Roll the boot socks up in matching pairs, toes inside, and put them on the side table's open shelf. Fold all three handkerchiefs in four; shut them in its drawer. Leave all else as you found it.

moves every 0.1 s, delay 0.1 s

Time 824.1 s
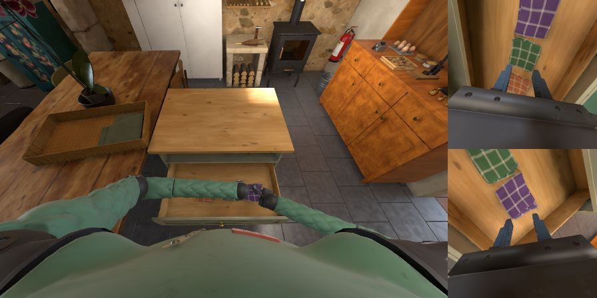C555 R561755331494587548536457583045e653649236 L522745337502594534499534406042e399656307 E500555

R482484487502512507500 L472466499497499501505e472482508
R480488484502512508500 L472468499
R477491481503513508504 L470469499498500500503
R475495479503514508500 L468469500
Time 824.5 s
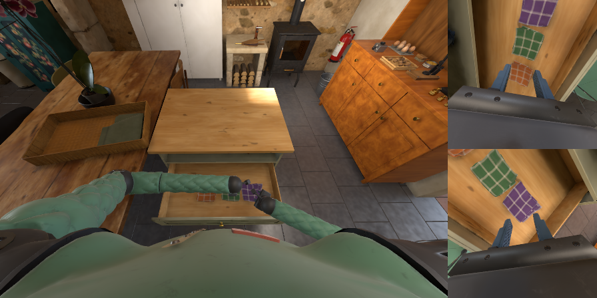C555 R554749327493586551553460575045e650652229 L512732336501595531499531405047e389651309 E500555

R472498476503514509500 L466470500499500500500
R473498476503514509500 L466471499499500500500
R473498476502514509503e472515467 L467471499498500500505e469478500
R473499476502514509500e471513468 L468471499e470477500
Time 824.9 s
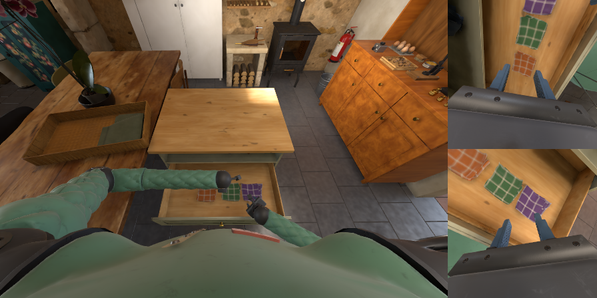C555 R542748316493582556574466558052e637660210 L496718337501596529499529404055e371640308 E500555

R472499476503514509500 L467472500499500501503e470477498
R472500476503513508500 L468473499499500501500e470477495
R473502476503513508503 L470474499e472478494
R472505476502513508500 L471476498499500500500e473479493
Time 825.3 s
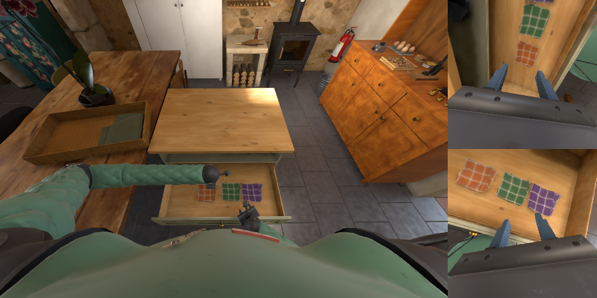C555 R531748306495579560588475540055e623665194 L483706337501596527499527404058e358630306 E500555

R471510475502513508500 L474479497e476481493
R472513476502513508500 L478482498
R471516475502512508500 L480485498
R471519475502512507500 L481486497
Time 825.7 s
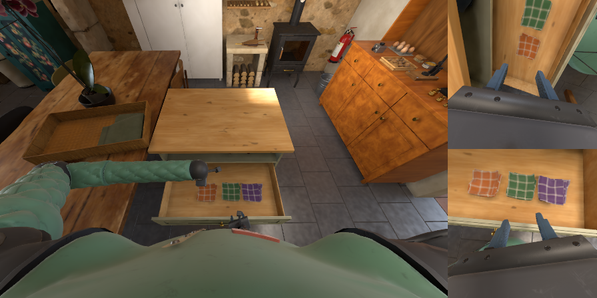C555 R519753296497577563597486521055e604667180 L473697337501596526499527404058e349622303 E500555

R471520477502511507500e456502476 L483487496
R472522478502510507500e458502482 L485488496
R476524483502509506500e469504495 L488490497
R477527485501507505500e484510512 L490491498
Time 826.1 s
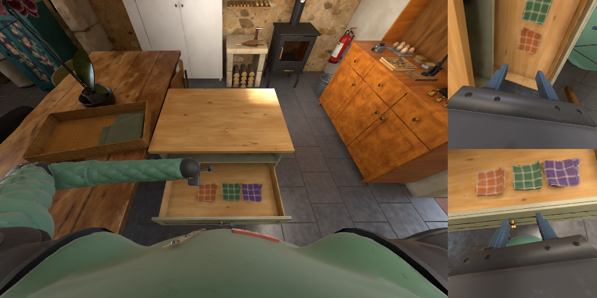C555 R507763287500575566600495505055e587668172 L465693336501596527499527404058e343617300 E500555

R481528491501505503500e491512521 L493494498
R487528498501503502500e488511519 L497497499
R490524501 L499497499
R494515501 L500498499
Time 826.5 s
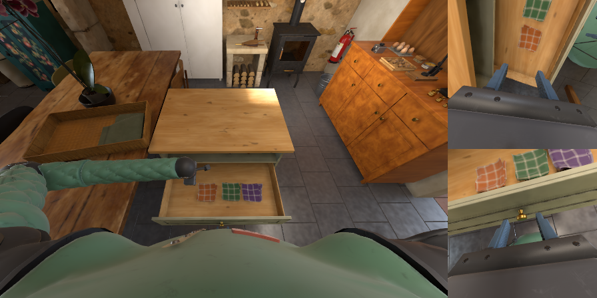C555 R500774284502574567600499498055e584672178 L463691335501596526499526404058e341615299 E500555

R498508500
R500503500
hold
hold
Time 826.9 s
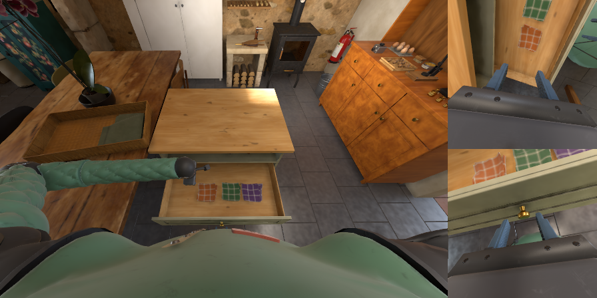C555 R498779285501574567600500498055e581673180 L463691335501596526499526404058e341615298 E500555

hold
hold
hold
R502499500 L502499500
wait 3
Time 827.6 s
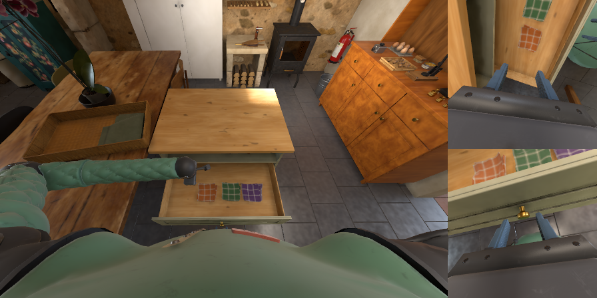C555 R498779285501574567600500498055e581673180 L463691335501596526499526404058e341615299 E500555

R501500500
R501501501
R500502502500500500497
R500503502
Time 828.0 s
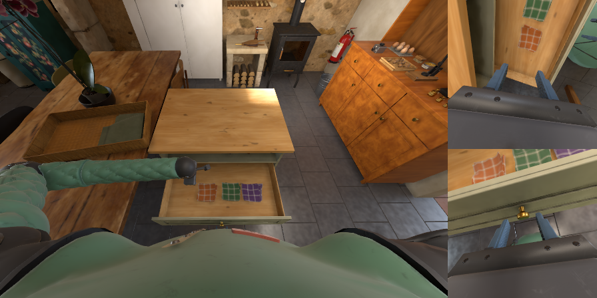C555 R498780286501574567600500498055e581674181 L463691335501596526499526404058e341615299 E500555

R501503503
R501503503
R501504503500500500497
R500504502
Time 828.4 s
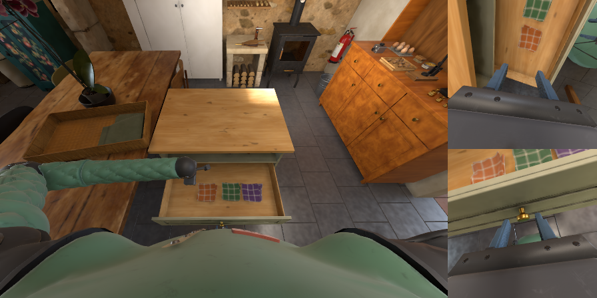C555 R498782287502574567600499498049e580674182 L463691335501596526499526404058e341615299 E500555

R500504503
R501504503
R501504503
R501504503
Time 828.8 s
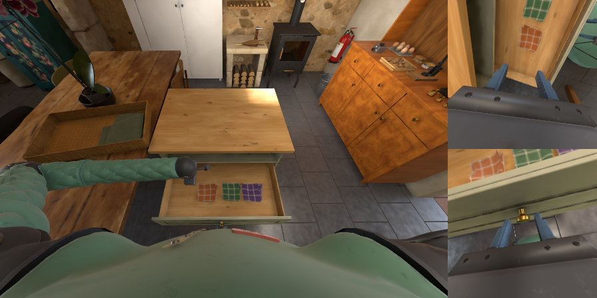C555 R499783288502574567600499498049e579675183 L463691335501596526499526404058e341615299 E500555

R501503503500500501497
R501503503
R501503503
R501503502
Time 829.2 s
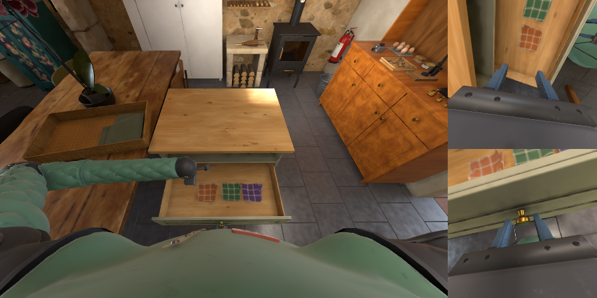C555 R499785290501574567600500498046e579676185 L463691335501596526499526404058e341615299 E500555

R501503501
R500502501
hold
hold
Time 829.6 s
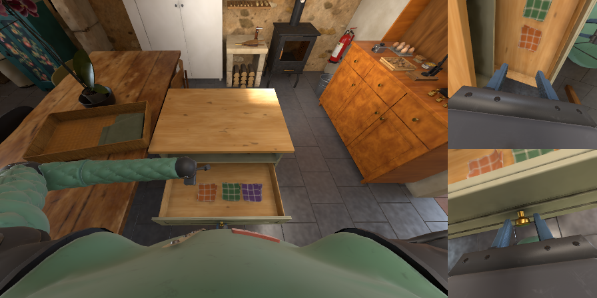C555 R499787291501574567600500498046e578676186 L463691335501596526499526404058e341615299 E500555

R501499499499500500488
hold
hold
R500499499
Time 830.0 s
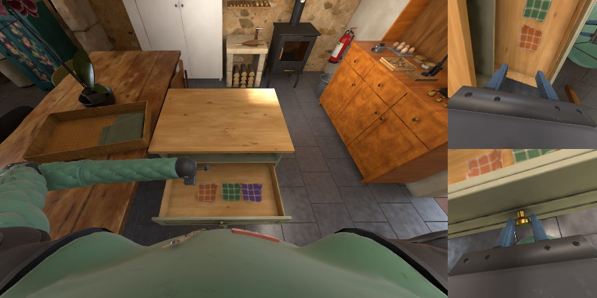C555 R499787291501575566600500498034e578676186 L463691335501596526499526404058e341615299 E500555

R500499499501500500466
hold
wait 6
R500499500
R500499503
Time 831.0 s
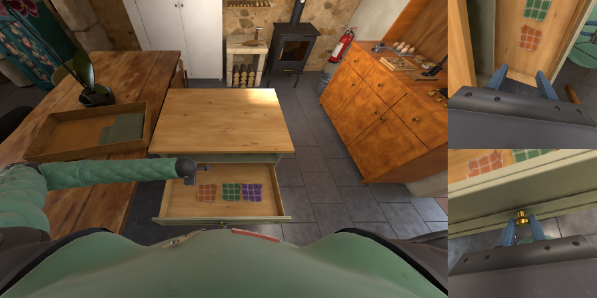C555 R499787291501574567600500498029e578676186 L463691335501596526499526404058e341615299 E500555

R500499508
R500499516
R500499522500500500500
R500499527
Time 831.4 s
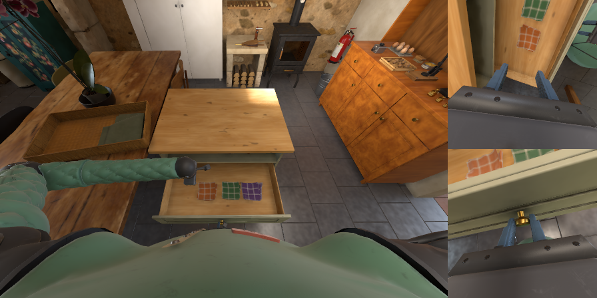C555 R499787295501575566600500498029e577677188 L463691336501596526499526404058e341616299 E500555

R500499530
R500499531501500499500
R500499531
R500499530
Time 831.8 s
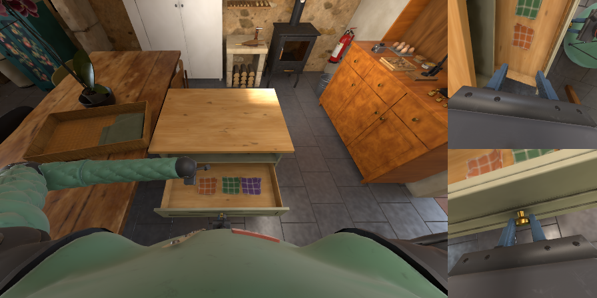C555 R499787308501575566600500498029e575680197 L463691335501596526499526404058e341615299 E500555

R500499530
R500499530
R500499529
R500499529
